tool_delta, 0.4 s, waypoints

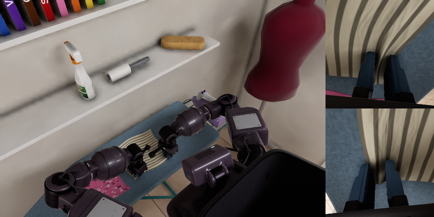R 3 1092 701, 0 100 0, -74 0 67, 18. L -149 1092 599, 0 100 0, 74 0 -67, 17. Camera 1984, -2 72 69, 100 2 0

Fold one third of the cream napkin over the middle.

R499503503500500500486 L501496503500500500492
